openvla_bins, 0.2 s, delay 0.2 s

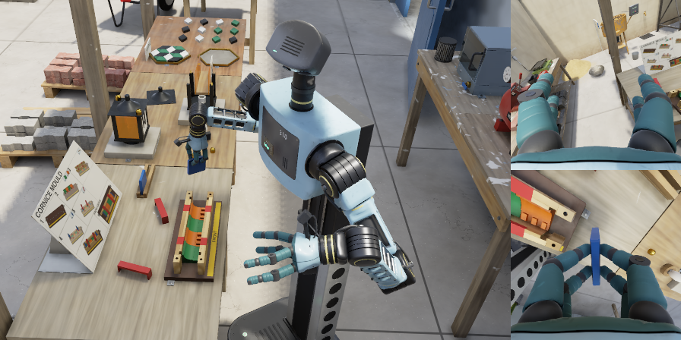R -229 -41 1948, -11 71 69, -48 -65 59, 6, tips 19 -12 131, 19 11 131, -19 11 131, -19 -11 131. L 2 181 1048, -98 12 18, 13 -31 94, 112, tips 19 66 131, 19 -66 131, -19 -66 131, -19 66 131. Base. Camera 1368, 3 -79 -62

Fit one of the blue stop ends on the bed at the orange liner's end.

130 141 115 122 149 141 0 128 128 128 128 128 128 128 128 128 128 128 128 128 128 128 128 128 128 255 128 128 128 128 128 128 128 128 128 128 128 128 128 128 128
